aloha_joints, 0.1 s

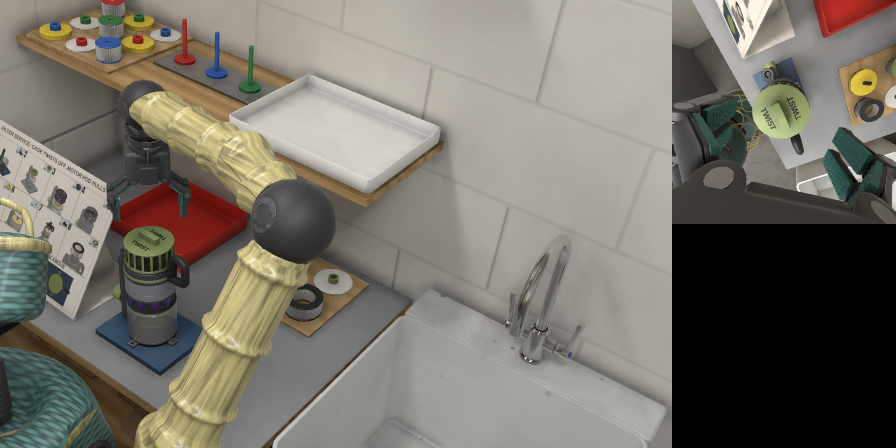R joints 158 18 56 104 -29 -81 23, 543 38 321, 0 -1 -100, 57 -82 1, 112. Torso joints 399. Base. Camera -576 -673 1261, 78 23 -58, 35 -93 10
[2.761, 0.318, 0.971, 1.807, -0.501, -1.406, 0.403, 1.00, 0.399, 0.000, 0.000, 0.000]

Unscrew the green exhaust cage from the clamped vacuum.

[2.760, 0.321, 0.980, 1.815, -0.504, -1.401, 0.527, 0.64, 0.399, 0.000, 0.000, 0.000]
